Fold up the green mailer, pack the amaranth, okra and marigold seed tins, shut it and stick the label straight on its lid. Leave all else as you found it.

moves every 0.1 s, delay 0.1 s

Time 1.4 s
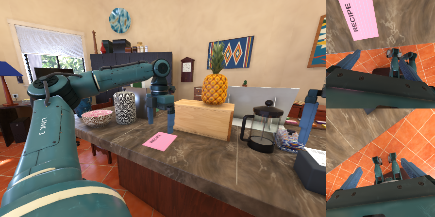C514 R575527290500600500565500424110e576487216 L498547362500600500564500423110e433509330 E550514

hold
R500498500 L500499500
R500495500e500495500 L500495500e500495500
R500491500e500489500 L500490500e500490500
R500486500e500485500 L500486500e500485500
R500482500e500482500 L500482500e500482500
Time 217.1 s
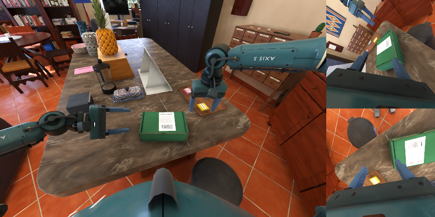C543 R542587343500600500400500499080e600518297 L471589330587533536487586451070e371557256 E500543

hold
hold
hold
hold
hold
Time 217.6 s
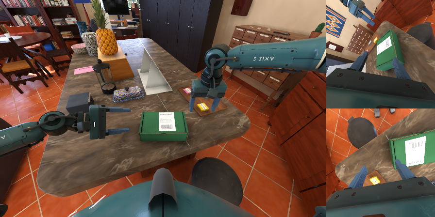C543 R542587343500600500400500499080e600518297 L471589330587533536487586451070e371557256 E500543

hold
hold
hold
hold
hold
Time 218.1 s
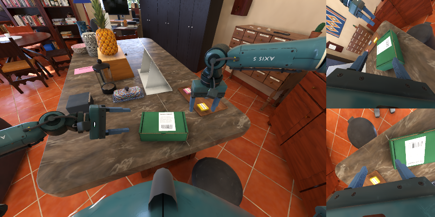C543 R542587343500600500400500499080e600518297 L471589330587533536487586451070e371557256 E500543

done
